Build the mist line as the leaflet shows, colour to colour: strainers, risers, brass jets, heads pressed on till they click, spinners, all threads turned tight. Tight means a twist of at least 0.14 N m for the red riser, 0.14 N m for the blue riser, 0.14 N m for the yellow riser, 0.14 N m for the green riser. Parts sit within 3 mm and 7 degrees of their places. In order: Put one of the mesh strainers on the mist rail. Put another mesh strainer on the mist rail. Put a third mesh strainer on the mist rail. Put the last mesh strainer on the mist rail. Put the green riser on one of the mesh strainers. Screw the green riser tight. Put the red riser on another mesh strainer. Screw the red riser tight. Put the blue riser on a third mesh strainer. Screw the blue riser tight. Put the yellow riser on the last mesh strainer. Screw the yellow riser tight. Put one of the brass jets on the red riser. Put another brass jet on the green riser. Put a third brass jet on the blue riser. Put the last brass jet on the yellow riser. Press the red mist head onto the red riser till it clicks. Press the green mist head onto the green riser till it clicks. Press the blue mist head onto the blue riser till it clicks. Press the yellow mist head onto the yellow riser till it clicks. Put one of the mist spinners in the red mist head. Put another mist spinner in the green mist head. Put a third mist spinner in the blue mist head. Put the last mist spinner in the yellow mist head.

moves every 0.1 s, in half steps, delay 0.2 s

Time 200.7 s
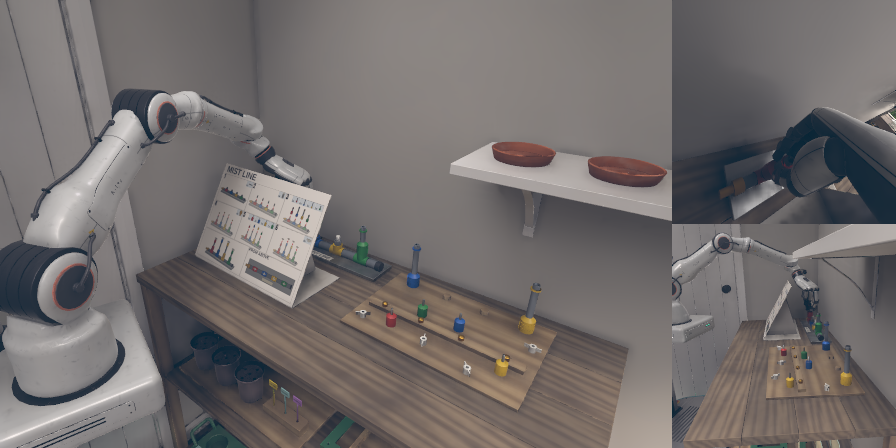C524 R471636559500600498598500522011t520548677i534582678m508580677r486561579l469560572e409539454

R501494494504426501500t501498500m501505501r500498506l501498505
R501494494504438501500l501498508
R501496496504448501500r500497505l501499506
R501496496504458501500
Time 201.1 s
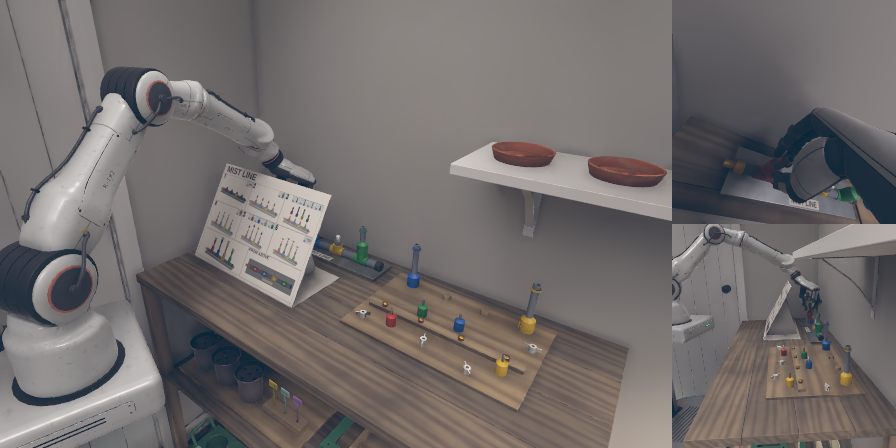C524 R470636559500600498575501566023t521544676i534588678m509588678r486558586l469557578e411532446

R503496497504464501500r500498504l500500502
R501496496502464502500r500501502
R501496496502466502500r500501502
R500496498502468500500r500501502
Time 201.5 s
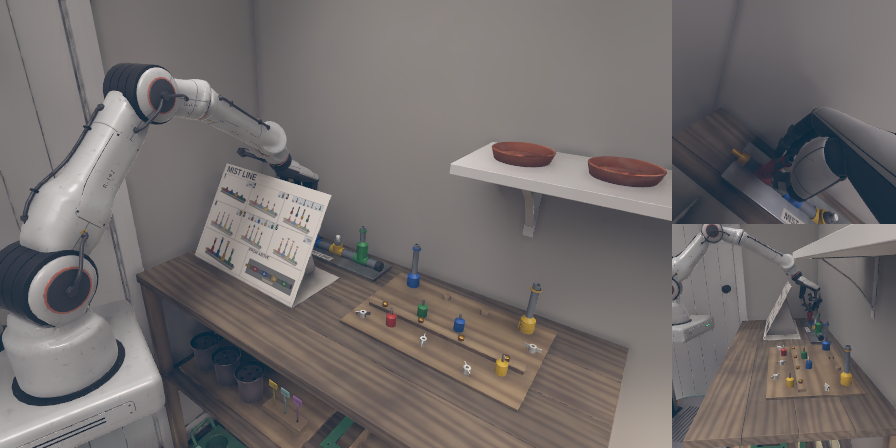C524 R471636559501600499550500586022t521544676i534588678m509588678r486555591l469556584e415530443

R502496498502466500500
R502496498502464502500
R500496498502460502500
R500498498502460502500
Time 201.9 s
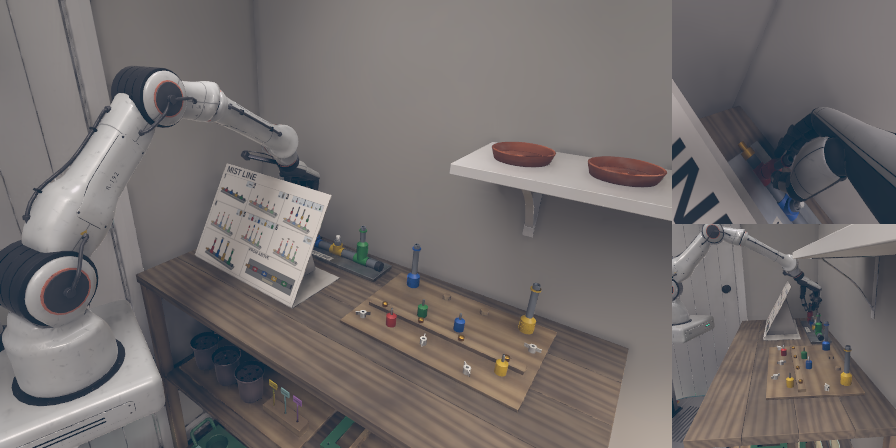C524 R471636559501600499527501596022t521544676i534588678m509588678r486557593l469556584e418531442

R500496498502474502500
hold
hold
hold
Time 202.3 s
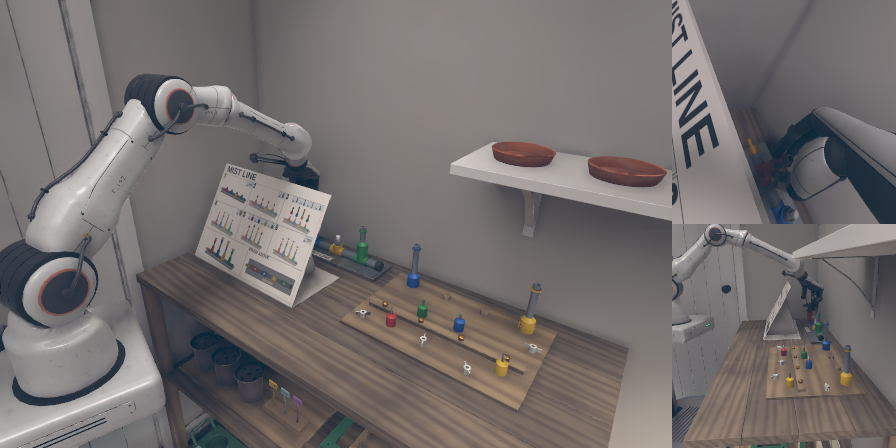C524 R471635559500600500504500600022t521545676i534588678m509588678r486557594l469556584e423535443

R499498496500502500500t501502500i500497500m500498500
R499498496500504500500t501504500i500494500m500495500
R498498498500504500500t500504500m500495500
R500498498500504500500t500504500i500494500m500495500
R500498498500504500500t500504500i500494500m500495500
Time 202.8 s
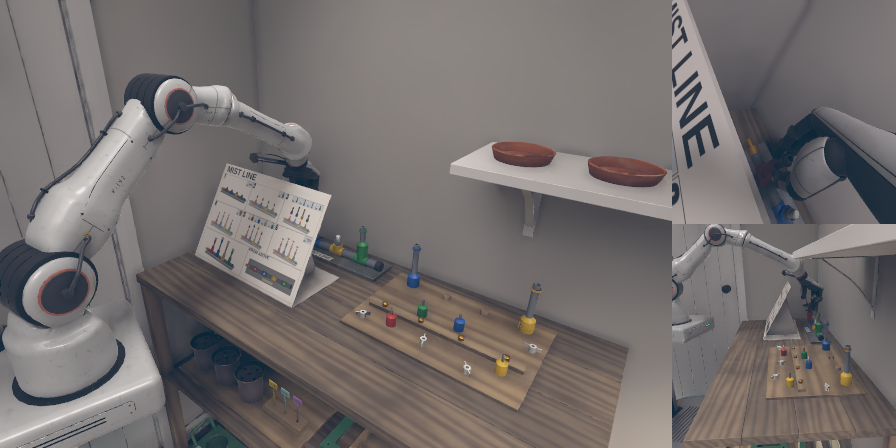C524 R471636559500600500506500600016t521547676i534584678m509584678r486557594l469556584e422534443

R500498498500504500500t500504500i500496500m500495500
R498498498500504500500t500504500i499500499m500494500
R499498496500506498500t500502499i499496499m500498499
Rt501507497i499493498m499497497r500501497l501500498
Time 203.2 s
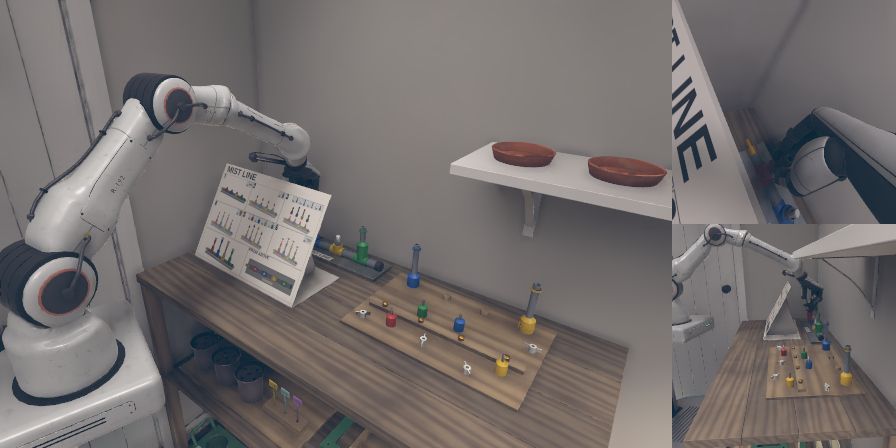C524 R471636559500600499509501600008t521551677i534580679m509579679r486557594l469556584e422534443

R499500496500504500500t501510497i499492498m499496497r500500496l501501496
R501498496500504500500t501510497m499495497r500500496
R498498498500508500500t501511497i498492497m500495498r500500496l501501496
R498500498500522500500t501511496r500500496l501501497
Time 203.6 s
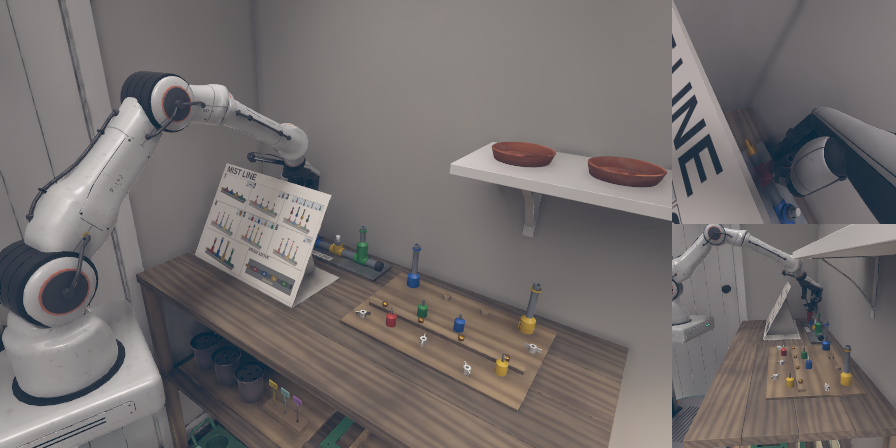C524 R471636559500600500512500599005t521552676i535579679m509578677r486557591l470556582e421533443

R499500496500534500500t502512496i498492497r500501496l500501497
R499500496500538498500t503513496i498492497r499501496l500501497
R498500498500536498500r499501496l500501497
R498500498500536500500r500501496l500501497
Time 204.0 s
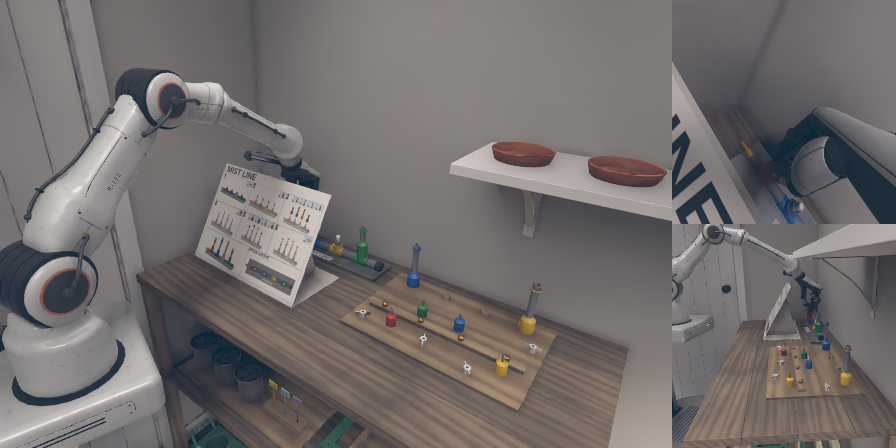C524 R471636559499600500528500596004t520553676i535578678m509578677r486557586l470558578e419532442

R498500498498536500500
R498500498498536498500r500502498l500501498
R498500498498538498500
R500500498498544500500
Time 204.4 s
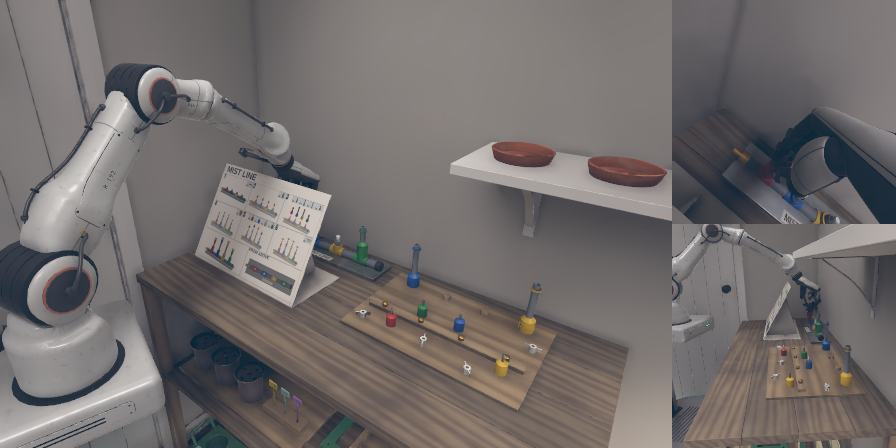C524 R471636559499600500553500585004t520553676i535578678m509577677r486558581l469559574e415530442

R500500500498552500500i497492497r499502499
R500500500498566498500
R500500500498580498500
R500500500498584498500
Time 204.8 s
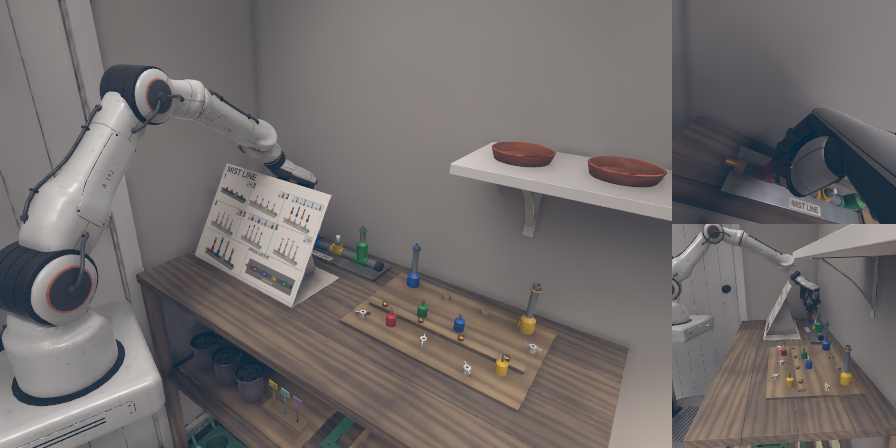C524 R470636559499600501582501557004t520552676i534578678m509577677r486561580l469560573e410533447

R500500500497580497500
R502500498496574499500
R502500498498566500500
R502500498498546500500
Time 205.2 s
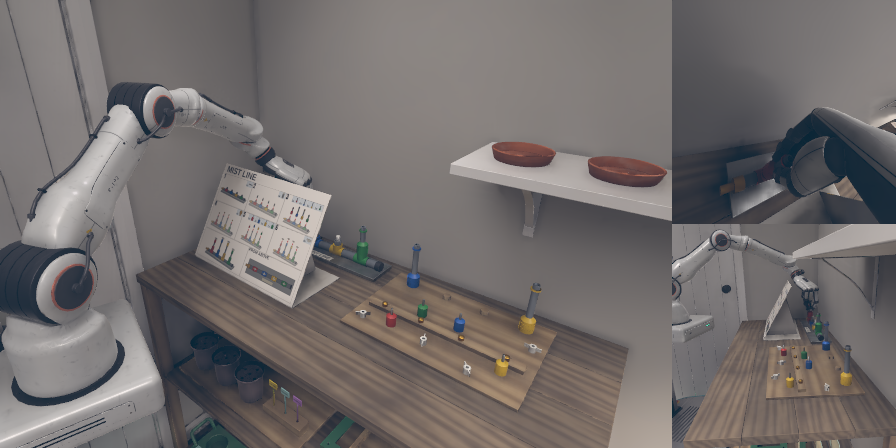C524 R470636559500600501600500507004t520552676i534578678m509577677r486561580l469560572e408542456

R502500498498520500500t505514496
hold
hold
Rt504510497i499495498m500498499
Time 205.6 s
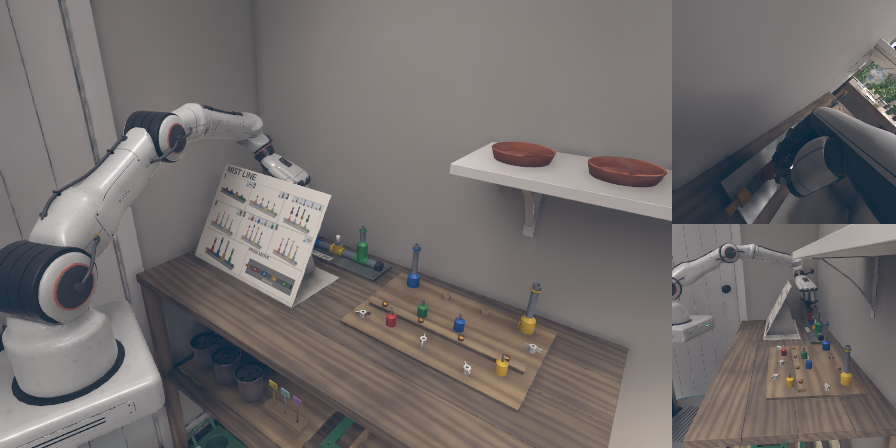C524 R471636559501600500596500473004t519552676i534577678m509577677r485561580l469560572e409555464

R502500498500492500500t501503500i500499500m500499500
R502500498500470500500t500499500i500501500m500501500
R501500496500448500500t500499500i500502500m500502500
R501498496500432500500t500499499i500503500m500503500
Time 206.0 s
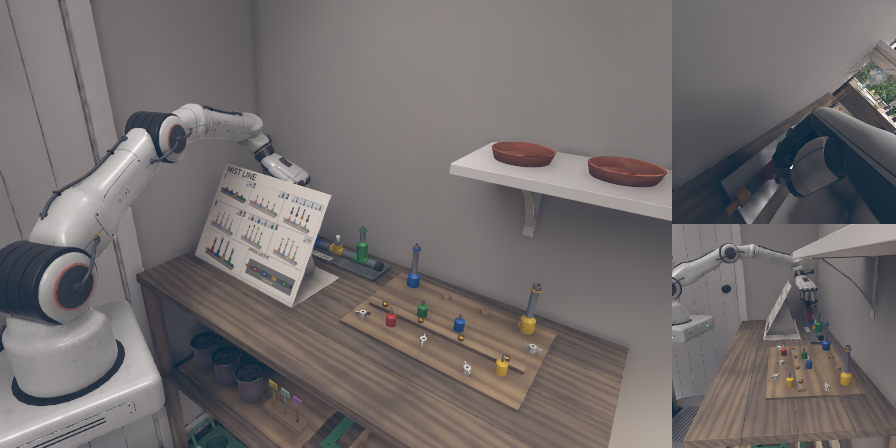C524 R471636559501600500597500475005t519551676i534577678m509577677r485561580l469560572e409554464

R499498496500424500500t500499499i500503500m500504500
R499496494502418500500t500495500i500508500m500509501r500499502l500499502
R499494496502416500500t501494500r500496505l501497504
R499494496504426501500t501497501r500497509l501497508
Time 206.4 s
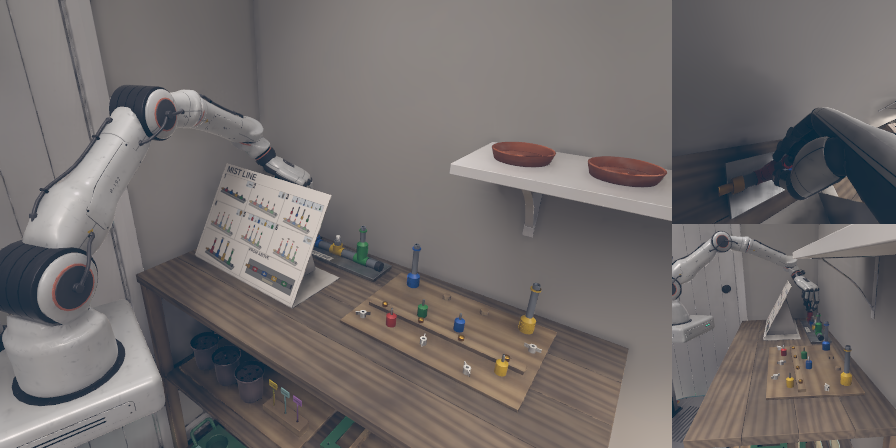C524 R471636559500600499596500529012t520547676i534581678m509580677r486561580l469560573e409536451

R499496496503438503500t501501500i500502500m500502500r500500506l500499505
R501496496502448502500t501502500r500500503l500500504
R503494497502456500500r500500503l501500502
R503494497504462501500l501500502
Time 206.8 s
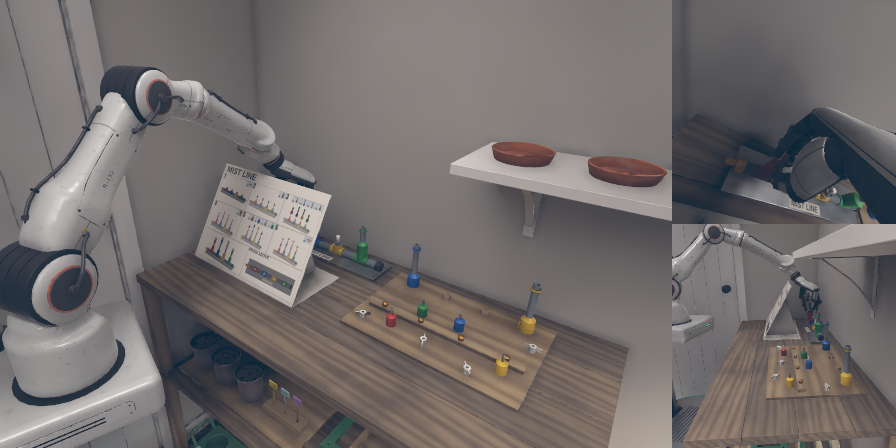C524 R470636559500600499568501573022t521544676i534588678m509588678r486558588l469557580e413531444

R501494496504466501500r500500503l501500502
R501496496502466500500r500500503
R500498498502466502500l500499502
R502498498502466502500r500499502l500499501
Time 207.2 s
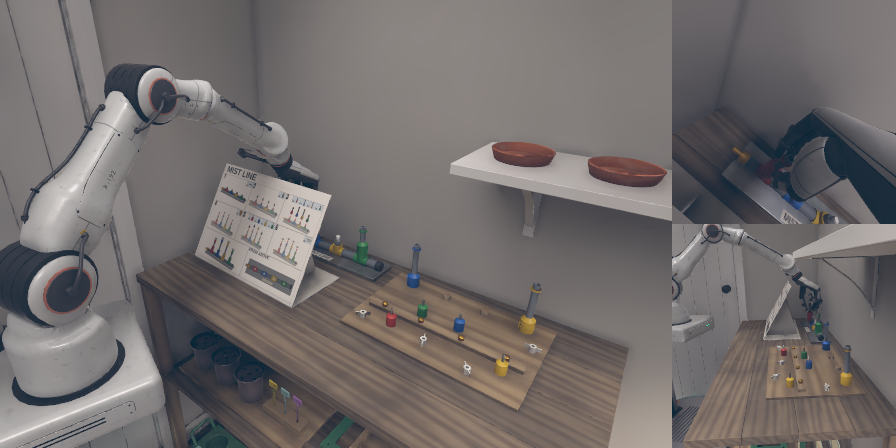C524 R471636559501600499548500588022t521545676i534588678m509588678r486558591l469557582e415530442

R502496498502464502500l501499501
R501494496502460502500
R500496498502460500500
R500496498502474500500
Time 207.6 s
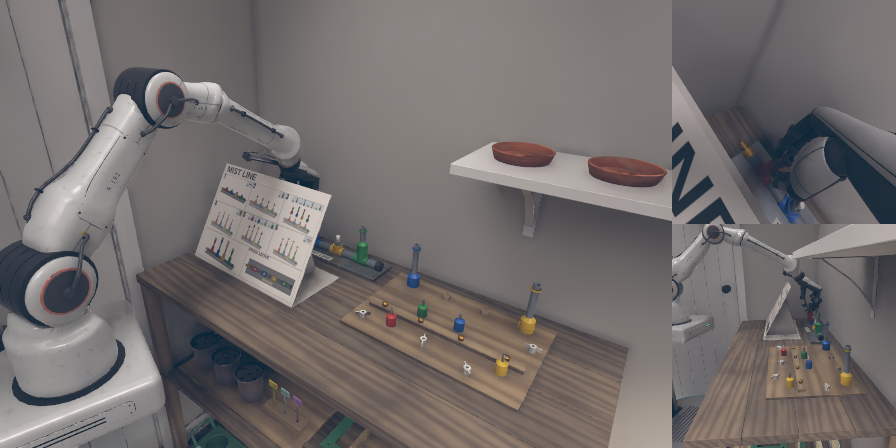C524 R471636559500600499520501598022t521545676i534588678m509588678r486557594l470556584e421533443

R500496498502490502500
hold
hold
R498498498500502500500t500501500i500498500m500498500
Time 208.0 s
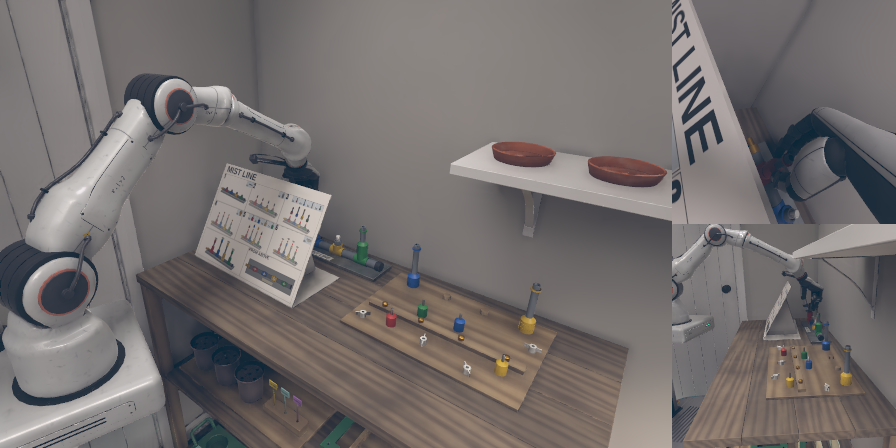C524 R471636559500600500504500600022t521545676i534588678m509588678r486557594l470555584e423535443

R498498498500504500500t500504500i500496500m500496500
R498498498500504500500i500496500m500496500
R500496498500504500500t500504500i500495500m500496500
R500496498500504500500t500503500i500495500m500496500
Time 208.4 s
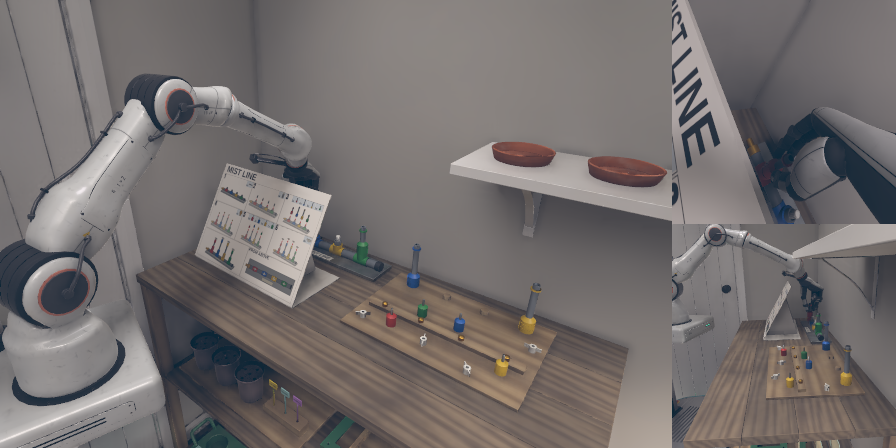C524 R471636559500600500506500600017t521547676i534585678m509585678r486557594l470555584e422534443

R498498498502504500500t500503500i500495500m500496500
R498498498502504500500t500504500i499500500m500495500
R499498496500506498500t500499500i500501500m500495500
Rt500501500i500498500m500500499
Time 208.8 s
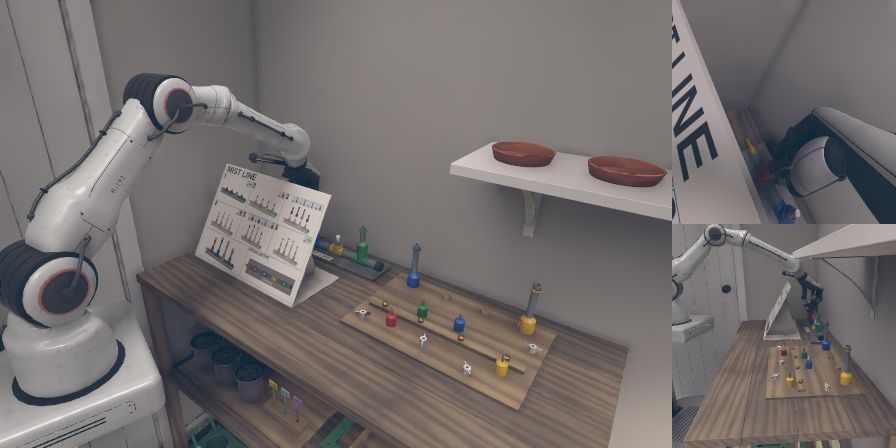C524 R471636559499600500509500600009t521550676i534580678m509580678r486557594l470555584e422534443

R498498498500504500500t501506498i499494498m500499498r500500498l500500499
R500498498500506500500t501512496i498492497m500496497r500500496l500500496
R500498498500508500500t501510497i499494498r500500496l501501496
R498496498500520500500r500500496l501501496
